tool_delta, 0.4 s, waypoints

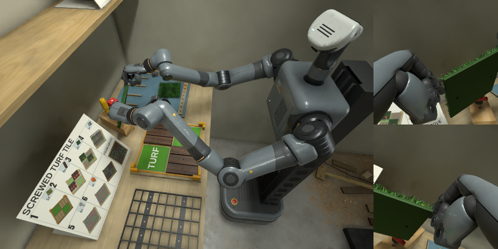R -286 583 719, -45 88 -18, -89 -42 16, 0, tips 23 44 81, 24 50 125, 6 44 75, -13 40 67. L -278 587 539, -32 84 45, 89 43 -16, 0, tips 23 -44 80, 24 -49 124, 6 -44 75, -13 -40 67. Base. Camera 1726, 0 77 63, 100 0 0

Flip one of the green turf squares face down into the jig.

R504499500500500499500t500500500i500501499m500500500r500499500 L503500501500501500500t500500500i501494501m500500500r500501500 B506500489
